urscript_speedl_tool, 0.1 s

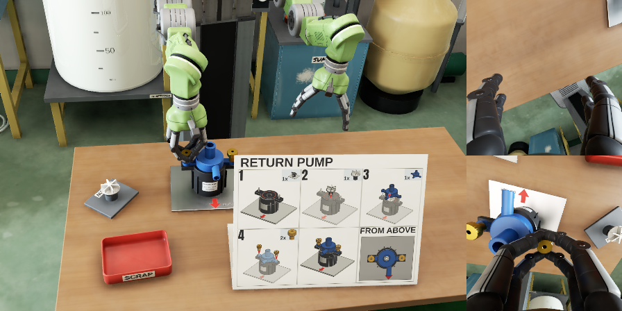R -72 846 981, 0 100 0, -94 0 -34, 0, tips 19 -5 146, 18 7 147, -18 6 147, -18 -6 146. L 286 847 1158, -10 99 -6, -96 -8 26, 126, tips 18 74 147, 18 -74 147, -18 -74 147, -18 74 147. Base. Camera 1833, 3 65 76, 100 -5 0

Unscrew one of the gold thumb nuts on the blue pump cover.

speedl(in_tool([0.000, 0.000, 0.000, 0.00, 0.00, -2.20]), a=5) # right
rq_move(255) # right
set_thumb([0.000, 0.000, 0.000]) # right
set_index([0.000, 0.000, 0.000]) # right
set_middle([0.000, 0.000, 0.000]) # right
set_ring([0.000, 0.000, 0.000]) # right
speedl(in_tool([0.000, 0.000, 0.000, 0.00, 0.00, 0.00]), a=5) # left
rq_move(0) # left
set_thumb([0.000, 0.000, 0.000]) # left
set_index([0.000, 0.000, 0.000]) # left
set_middle([0.000, 0.000, 0.000]) # left
set_ring([0.000, 0.000, 0.000]) # left
set_base([0.000, 0.000, 0.00])
